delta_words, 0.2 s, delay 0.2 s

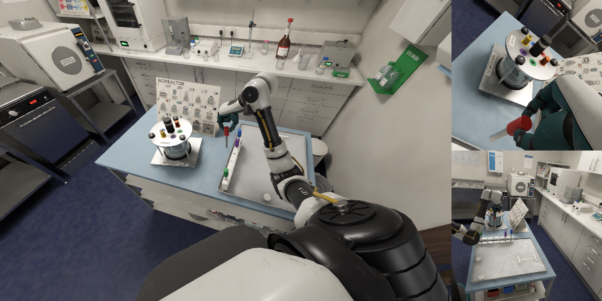R 6 418 468, -3 100 1, -94 -3 33, 6, tips 15 34 124, 15 64 125, 7 45 63, -10 43 56, -22 41 51. Base. Head -25 50. Camera 688, 0 77 64, 100 0 0

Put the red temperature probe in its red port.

R left 26 up 59 away 80 cw 5 close 6t500512496i502488496m500499500r500500500l500500500 B500500500 E501500
